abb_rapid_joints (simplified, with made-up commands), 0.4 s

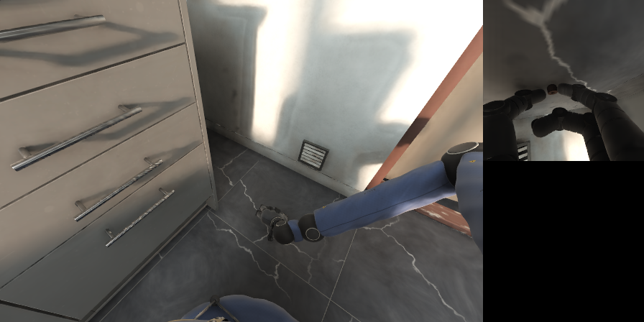R joints 77 29 -135 119 14 -67 36, 650 -17 27, 71 23 -67, -4 96 29, 6, tips 0 -42 170, 15 -2 169, -15 -25 119. Torso joints 47. Base. Head 10 45. Camera 133 11 865, 69 12 -71, 17 -99 0
MoveAbsJ [76.9,29.1,-135.5,118.8,13.6,-67.2,36.2], v10, fine, tool0;
g_MoveTo 6.5;
Set_thumb [0.0,-42.4,169.8];
Set_index [15.2,-1.6,168.9];
Set_middle [-15.2,-25.1,118.9];
Set_torso [47.4];
Set_base [0.0,0.0,0.0];
Set_head [9.9,45.1];

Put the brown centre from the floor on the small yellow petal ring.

MoveAbsJ [77.0,29.0,-135.8,118.6,14.1,-66.9,36.1], v10, fine, tool0;
g_MoveTo 0.0;
Set_thumb [0.0,-29.1,168.1];
Set_index [15.2,-1.0,169.7];
Set_middle [-15.2,-25.0,118.9];
Set_head [9.8,45.1];
